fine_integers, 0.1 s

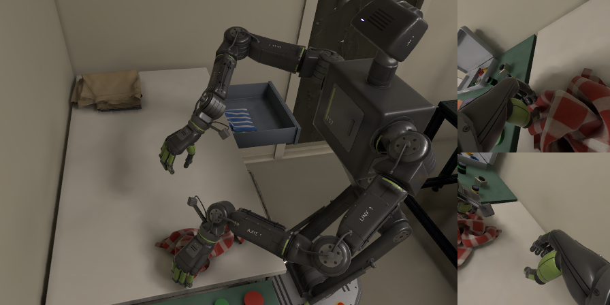R 570 -95 978, 11 0 -99, 95 31 10, 36, tips 15 22 124, 21 72 126, 4 72 125, -13 73 122, -28 75 109. L 599 172 814, 2 1 -100, -89 -45 -2, 13, tips 16 -38 121, 21 -64 124, 4 -67 124, -13 -66 122, -28 -68 109. Base. Camera 689 701 1759, -25 -71 -66, -96 28 6
57032,-9546,97757,17966,24711,990,3574,1500,2161,12421,2085,7250,12560,414,7221,12536,-1266,7334,12171,-2786,7538,10917,59943,17167,81364,-26627,16337,-135,1277,1591,-3772,12110,2093,-6391,12370,378,-6708,12403,-1280,-6638,12152,-2764,-6847,10931,0,0,0

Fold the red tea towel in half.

57036,-9538,97773,17967,24710,992,3597,1427,2132,12421,2083,7279,12558,411,7175,12539,-1271,7406,12173,-2775,7604,10917,59827,17163,81096,-26629,16342,-91,9,1642,-4495,11906,2091,-5870,12203,378,-6358,12302,-1280,-6339,12152,-2765,-6547,10931,-12,-11,-1
